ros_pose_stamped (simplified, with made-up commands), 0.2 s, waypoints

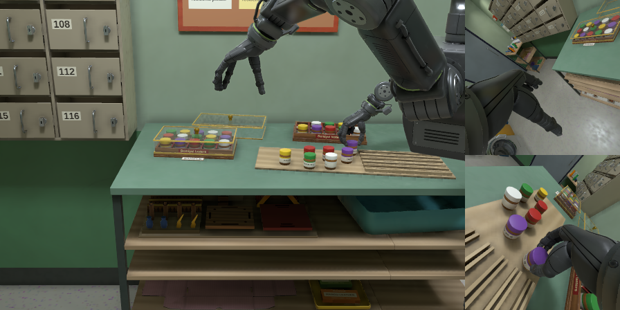R 379 -403 53, 0 0 -100, 87 49 0, 32, tips 13 15 105, 20 60 106, 5 60 106, -8 34 55, -18 33 49. L 462 235 349, 0 0 -100, -100 0 0, 81, tips 13 10 103, 18 -89 104, 3 -90 105, -11 -90 102, -24 -88 86. Base. Camera -62 1192 581, 47 -82 -34, -87 -50 1
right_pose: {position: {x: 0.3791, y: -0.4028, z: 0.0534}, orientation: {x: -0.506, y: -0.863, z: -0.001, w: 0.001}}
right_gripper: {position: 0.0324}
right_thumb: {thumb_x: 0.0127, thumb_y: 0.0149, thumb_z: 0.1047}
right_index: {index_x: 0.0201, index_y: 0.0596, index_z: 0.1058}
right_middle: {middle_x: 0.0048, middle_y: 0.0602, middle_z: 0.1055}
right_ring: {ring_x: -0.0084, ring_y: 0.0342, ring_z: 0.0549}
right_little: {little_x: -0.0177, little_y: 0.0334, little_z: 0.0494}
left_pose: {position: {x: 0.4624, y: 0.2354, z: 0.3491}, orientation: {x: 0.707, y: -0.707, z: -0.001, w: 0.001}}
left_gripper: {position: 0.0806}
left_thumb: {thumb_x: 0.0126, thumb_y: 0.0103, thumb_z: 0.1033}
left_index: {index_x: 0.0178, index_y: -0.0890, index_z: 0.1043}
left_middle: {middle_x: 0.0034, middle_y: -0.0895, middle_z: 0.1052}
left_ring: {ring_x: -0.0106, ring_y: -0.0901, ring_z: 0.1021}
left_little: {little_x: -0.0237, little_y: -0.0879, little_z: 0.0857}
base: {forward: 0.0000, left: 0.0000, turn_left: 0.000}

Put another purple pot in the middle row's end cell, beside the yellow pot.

right_pose: {position: {x: 0.3794, y: -0.4027, z: 0.0805}, orientation: {x: -0.506, y: -0.863, z: -0.002, w: 0.001}}
right_gripper: {position: 0.0174}
right_thumb: {thumb_x: 0.0137, thumb_y: 0.0245, thumb_z: 0.1029}
right_index: {index_x: 0.0191, index_y: 0.0566, index_z: 0.1048}
right_middle: {middle_x: 0.0048, middle_y: 0.0567, middle_z: 0.1046}
right_ring: {ring_x: -0.0084, ring_y: 0.0342, ring_z: 0.0537}
right_little: {little_x: -0.0177, little_y: 0.0333, little_z: 0.0477}
left_pose: {position: {x: 0.4623, y: 0.2355, z: 0.3492}, orientation: {x: 0.707, y: -0.707, z: -0.001, w: 0.001}}
